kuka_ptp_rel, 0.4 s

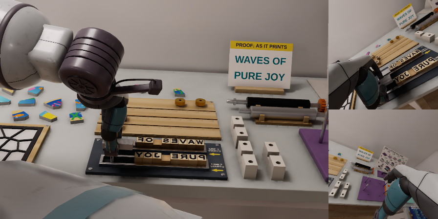R joints 128 63 -62 101 -105 89 -146, 774 -385 313, 0 0 -100, 100 0 0, 119, tips 21 -14 152, 30 130 154, 6 130 155. L joints 127 40 -95 124 53 -97 106, 687 80 43, 1 0 -100, -92 -40 -1, 7, tips 24 -39 133, 27 -76 135, 9 -56 79. Torso joints 281. Camera 26 -273 502, 84 32 -45, 37 -93 5

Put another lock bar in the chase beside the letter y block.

L: PTP_REL {A1 -0.16, A2 -0.16, A3 0.00, A4 0.24, A5 -0.11, A6 -0.24, A7 0.34}
L: GRIP(0.0)
